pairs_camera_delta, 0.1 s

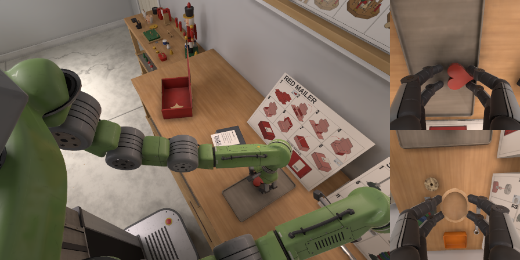R 390 311 643, 4 57 82, 88 -41 24, 46, tips 19 -31 146, 18 31 147, -18 30 146, -18 -29 146. L 276 218 870, 3 56 82, -44 -73 52, 46, tips 18 31 147, 18 -31 147, -18 -31 147, -18 31 147. Base. Camera 870, -4 -56 -82

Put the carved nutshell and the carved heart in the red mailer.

R: position x=+0 y=+0 z=+0 grip=-15 thumb thumb_x=+0 thumb_y=+9 thumb_z=-2 index index_x=+0 index_y=-16 index_z=-4 middle middle_x=+0 middle_y=-15 middle_z=-4 ring ring_x=+0 ring_y=+14 ring_z=-3 | L: position x=+0 y=+0 z=+0 grip=-7 thumb thumb_x=+0 thumb_y=-6 thumb_z=+0 index index_x=+0 index_y=+5 index_z=+0 middle middle_x=+0 middle_y=+5 middle_z=+0 ring ring_x=+0 ring_y=-5 ring_z=+0 | base forward=+0 left=+0 turn_left=+0.0
